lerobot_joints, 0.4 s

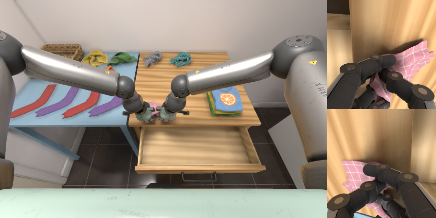R joints 94 18 -117 108 -53 -24 -2, 518 -5 840, 34 17 -92, -94 6 -34, 0, tips 0 -3 140, 23 -15 139, 0 12 149, -23 -11 141. L joints 99 26 -125 114 -46 -23 -7, 517 78 836, 34 -16 -93, 94 6 34, 0, tips 0 5 143, 23 10 140, 0 -13 148, -23 5 144. Torso joints 729. Base. Head 0 54. Camera 128 1 1445, 58 0 -82, 0 -100 0
{"right_j1.pos": 94.2, "right_j2.pos": 17.5, "right_j3.pos": -116.6, "right_j4.pos": 108.1, "right_j5.pos": -53.3, "right_j6.pos": -23.8, "right_j7.pos": -2.1, "right_grip.pos": 0, "right_thumb_x.pos": 0.0, "right_thumb_y.pos": -2.8, "right_thumb_z.pos": 140.0, "right_index_x.pos": 23.0, "right_index_y.pos": -14.7, "right_index_z.pos": 139.2, "right_middle_x.pos": 0.0, "right_middle_y.pos": 11.8, "right_middle_z.pos": 149.2, "right_ring_x.pos": -23.0, "right_ring_y.pos": -11.5, "right_ring_z.pos": 140.8, "left_j1.pos": 99.3, "left_j2.pos": 26.3, "left_j3.pos": -125.2, "left_j4.pos": 114.1, "left_j5.pos": -46.0, "left_j6.pos": -23.3, "left_j7.pos": -7.4, "left_grip.pos": 0, "left_thumb_x.pos": 0.0, "left_thumb_y.pos": 4.5, "left_thumb_z.pos": 142.9, "left_index_x.pos": 23.0, "left_index_y.pos": 10.2, "left_index_z.pos": 140.0, "left_middle_x.pos": 0.0, "left_middle_y.pos": -13.0, "left_middle_z.pos": 148.3, "left_ring_x.pos": -23.0, "left_ring_y.pos": 5.5, "left_ring_z.pos": 144.4, "t1.pos": 729.1, "forward.pos": 0.0, "left.pos": 0.0, "turn_left.pos": 0.0, "pan.pos": 0.1, "tilt.pos": 54.4}

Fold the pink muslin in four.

{"right_j1.pos": 93.8, "right_j2.pos": 17.5, "right_j3.pos": -116.7, "right_j4.pos": 109.4, "right_j5.pos": -53.9, "right_j6.pos": -24.8, "right_j7.pos": -0.7, "right_grip.pos": 0, "right_thumb_x.pos": 0.0, "right_thumb_y.pos": 12.9, "right_thumb_z.pos": 129.6, "right_index_x.pos": 23.0, "right_index_y.pos": -14.8, "right_index_z.pos": 139.2, "right_middle_x.pos": 0.0, "right_middle_y.pos": -12.6, "right_middle_z.pos": 137.9, "right_ring_x.pos": -23.0, "right_ring_y.pos": -14.2, "right_ring_z.pos": 138.9, "left_j1.pos": 99.6, "left_j2.pos": 26.2, "left_j3.pos": -126.1, "left_j4.pos": 115.8, "left_j5.pos": -45.7, "left_j6.pos": -24.5, "left_j7.pos": -6.0, "left_grip.pos": 0, "left_thumb_x.pos": 0.0, "left_thumb_y.pos": -18.8, "left_thumb_z.pos": 127.0, "left_index_x.pos": 23.0, "left_index_y.pos": 10.3, "left_index_z.pos": 140.0, "left_middle_x.pos": 0.0, "left_middle_y.pos": 9.3, "left_middle_z.pos": 138.9, "left_ring_x.pos": -23.0, "left_ring_y.pos": 15.5, "left_ring_z.pos": 138.5, "t1.pos": 728.7, "forward.pos": 0.0, "left.pos": 0.0, "turn_left.pos": 0.0, "pan.pos": 0.1, "tilt.pos": 54.4}
